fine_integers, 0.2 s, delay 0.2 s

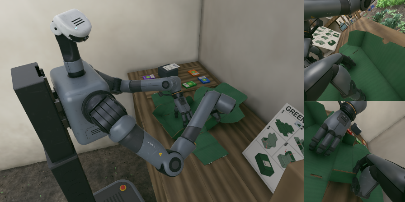R 631 -212 887, 21 0 -98, 45 89 9, 0, tips 16 36 108, 24 50 109, 6 44 66, -13 41 58. L 512 -77 838, 1 -1 -100, 7 100 -1, 83, tips 17 3 124, 28 -96 125, 6 -97 124, -17 -97 121. Base. Camera -69 -776 1613, 41 71 -57, 84 -53 -6
63099,-21242,88693,6990,28538,682,0,1619,3641,10789,2415,4983,10941,560,4420,6638,-1333,4076,5811,51203,-7686,83779,1151,31335,-205,8343,1657,332,12354,2807,-9597,12472,560,-9725,12401,-1708,-9692,12085,0,0,0

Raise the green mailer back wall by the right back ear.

59960,-21045,89143,6886,27662,759,0,1920,4518,10291,2316,4074,10282,560,4418,6399,-1323,4113,5722,51345,-7535,82963,1134,31380,-186,6839,1572,-254,12412,2857,-9611,12470,560,-9839,12508,-1688,-9683,12056,-1,0,4
